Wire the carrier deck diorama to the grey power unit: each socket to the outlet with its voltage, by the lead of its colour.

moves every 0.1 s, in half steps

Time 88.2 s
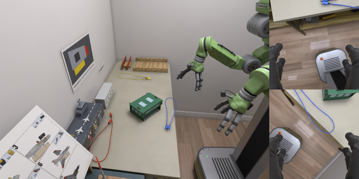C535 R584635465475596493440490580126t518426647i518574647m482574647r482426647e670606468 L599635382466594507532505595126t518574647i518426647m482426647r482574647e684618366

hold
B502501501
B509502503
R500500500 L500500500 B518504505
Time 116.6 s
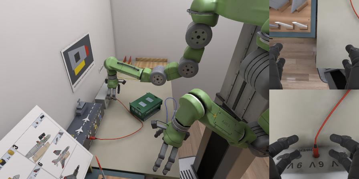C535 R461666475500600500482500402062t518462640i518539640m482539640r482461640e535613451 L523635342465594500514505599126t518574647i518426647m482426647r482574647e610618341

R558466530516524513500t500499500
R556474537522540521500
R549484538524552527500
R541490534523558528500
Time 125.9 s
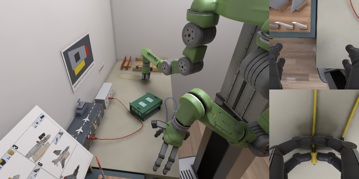C535 R521678545500600500526500596000t518491631i518505632m482511629r482488630e555612476 L523635342465594500514505599126t518574647i518426647m482426647r482574647e609618341

R495428481500494500500
R487412469500486500500
R482408456500476500500
R475414441499466498500e497484471
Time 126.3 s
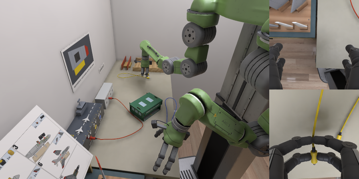C535 R518660538500600501513499599000t518491631i518505632m482511629r482488630e556608471 L523635342465594500514505599126t518574647i518426647m482426647r482574647e609618341

R467426429497456500500
R464442418497448500500
R462456410499442498500
R460470404499436498500
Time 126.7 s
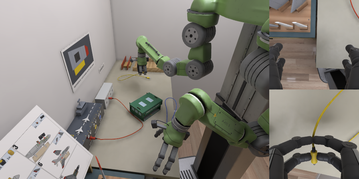C535 R511649522500600501480499598000t518491631i518505632m482511629r482488630e556606462 L523635342465594500514505599126t518574647i518426647m482426647r482574647e609618341

R459482399497434500500
R459490396497434500500
R460496398497434500500
R460500398497432500500e510492461 Le500502500
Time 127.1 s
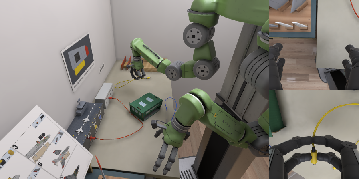C535 R502646501500600501436499577000t518491631i518505632m482511629r482488630e558606452 L523635342465594500514505599126t518574647i518426647m482426647r482574647e609617341

R460502398497432500500
R462500397499432498500
R462500397499430498500
R463500398497430500500
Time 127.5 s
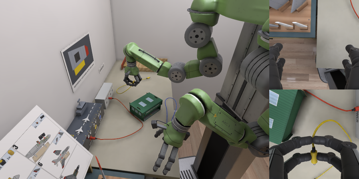C535 R492646476501600501404500529000t518491631i518505632m482511629r482488630e559605446 L523635341465594500514505599126t518574647i518426647m482426647r482574647e609618341

R463502398497428500500
R460500398498428501500
R460498398498428501500
R462500400497426500500
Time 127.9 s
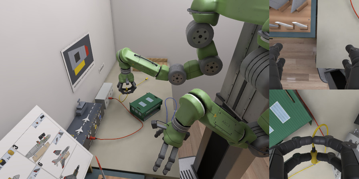C535 R484647454500600501403500476000t518491631i518505632m482511629r482488630e557606442 L523635341465594500514505599126t518574647i518426647m482426647r482574647e609618341

R460500401497426500500
R457500401497426500500e466490481 Le500502500
R456500402498424501500
R455506405498424501500
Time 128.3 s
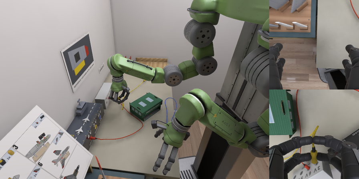C535 R474647433500600501431501427000t518491631i518505632m482511629r482488630e549605438 L523635341465594500514505599126t518574647i518426647m482426647r482574647e609618341

R455514407498426501500
R453526412498434501500
R450540417498442501500
R452558428498456501500
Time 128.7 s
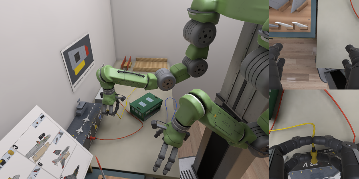C535 R464654414501600501473501404000t518491631i518505632m482511629r482488630e538608431 L523635341465594500514505599126t518574647i518426647m482426647r482574647e609618341

R457570442498468501500
R464578460498480501500
R473576476500490503500e478524489
R483560488498496504500 Le500498500
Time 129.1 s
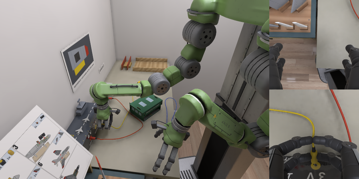C535 R456671406501600501486501401000t518491631i518505632m482511629r482488630e530611426 L522635341465594500514505599126t518574647i518426647m482426647r482574647e609618341

R492538496
R496516501
hold
R501500502
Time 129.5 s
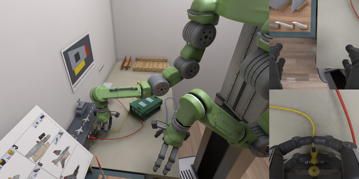C535 R455674405500600500486500401000t518491631i518505632m482511629r482488630e529613426 L523635341465594500514505599126t518574647i518426647m482426647r482574647e610618341

hold
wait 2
R503498503
hold
hold
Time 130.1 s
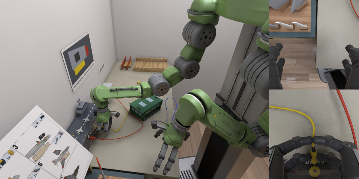C535 R455674406500600500486500401000t518491631i518505632m482511629r482488630e530613426 L523635341465594500514505599126t518574647i518426647m482426647r482574647e610618341

hold
R494498502
R487498503500502500500
R484498503
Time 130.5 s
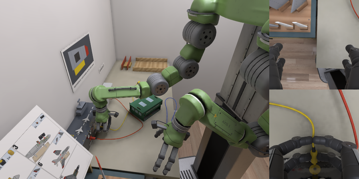C535 R453674406500600500485500401000t518491631i518505632m482511629r482488630e528612426 L523635341465594500514505599126t518574647i518426647m482426647r482574647e610618341

R484498503
R484498503
R484496503
R485498504
